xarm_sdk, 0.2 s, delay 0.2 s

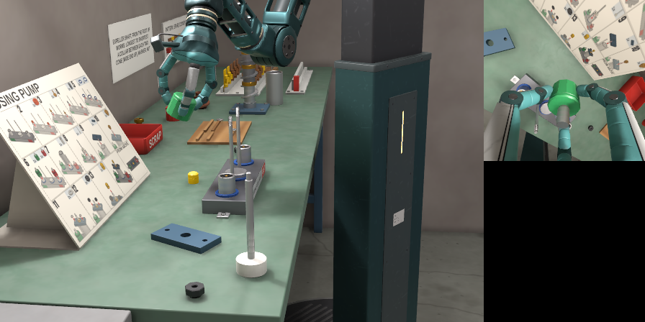R 32 477 207, 29 12 -95, 78 -60 16, 44, tips 0 -30 152, 26 15 152, -26 15 152. Base. Camera -978 1290 477, 69 -66 -29, -70 -71 -3
arm.set_servo_cartesian([31.8, 477.4, 206.8, 170.6, -15.7, 55.0])
arm.set_gripper_position(251)
arm.move_thumb(0.0, -29.8, 152.0)
arm.move_index(26.3, 15.2, 151.9)
arm.move_middle(-26.0, 15.0, 151.7)
base.move(0.0, 0.0, 0.0)

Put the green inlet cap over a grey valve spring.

arm.set_servo_cartesian([-47.2, 467.6, 154.7, 176.7, 0.1, 56.9])
arm.set_gripper_position(166)
arm.move_thumb(0.0, -15.3, 146.7)
arm.move_index(8.4, 3.3, 144.0)
arm.move_middle(-8.9, 4.0, 144.7)
base.move(-0.1, 0.0, 0.0)
